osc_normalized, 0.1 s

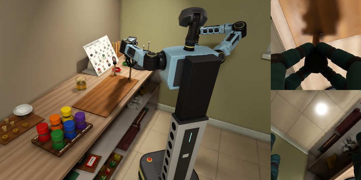R 395 -265 284, 0 0 -100, 0 100 0, 112, tips 19 -66 131, 19 66 131, -19 66 131, -19 -66 131. L 611 189 157, 0 1 -100, 82 57 0, 1, tips 20 7 129, 19 -10 130, -19 -12 131, -19 12 131. Base. Camera -1014 711 927, 81 -29 -51, -30 -95 6

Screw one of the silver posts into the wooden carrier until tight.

[-0.001, -0.002, 0.000, 0.000, 0.000, 0.000, -1.00, 0.000, 0.000, 0.000, 0.000, 0.000, 0.000, 0.000, 0.000, 0.000, 0.000, 0.000, 0.000, -0.087, 0.088, 0.049, 0.001, -0.002, 0.122, 1.00, 0.000, 0.000, 0.000, 0.000, 0.000, 0.000, 0.000, 0.000, 0.000, 0.000, 0.000, 0.000, 0.000, 0.000, 0.000]
